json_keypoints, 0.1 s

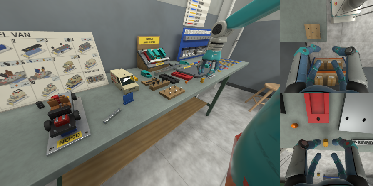R 299 -700 59, 1 1 -100, -74 -68 -1, 42, tips 0 -28 123, 28 0 123, 0 28 123, -28 0 123. L 353 279 239, 0 0 -100, -78 -62 0, 44, tips 0 29 123, 29 0 123, 0 -28 123, -29 0 123. Base. Head -41 32. Camera 144 -58 251, 65 -55 -53, -65 -76 0
{"right": {"points": [297.5, -700.7, 179.0, 321.6, -678.8, 59.4, 275.8, -721.0, 58.7], "thumb": [0.0, -27.7, 123.4], "index": [27.9, 0.0, 123.3], "middle": [0.0, 28.0, 123.2], "ring": [-28.3, 0.0, 123.2]}, "left": {"points": [352.6, 278.5, 359.5, 328.1, 259.1, 239.3, 377.9, 298.9, 239.6], "thumb": [0.0, 28.8, 123.1], "index": [28.8, 0.0, 123.0], "middle": [0.0, -28.4, 123.0], "ring": [-28.7, 0.0, 123.2]}, "base": [0.0, 0.0, 0.000], "head": [-0.707, 0.557]}

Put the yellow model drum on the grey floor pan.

{"right": {"points": [297.0, -699.8, 177.1, 320.3, -678.7, 57.4, 276.1, -719.4, 56.7], "thumb": [0.0, -25.2, 123.4], "index": [25.5, 0.0, 123.3], "middle": [0.0, 26.1, 123.2], "ring": [-26.3, 0.0, 123.2]}, "left": {"points": [352.7, 278.5, 359.4, 328.1, 259.0, 239.3, 378.1, 298.9, 239.6], "thumb": [0.0, 28.9, 123.1], "index": [29.2, 0.0, 123.4], "middle": [0.0, -29.4, 123.5], "ring": [-29.2, 0.0, 123.4]}}
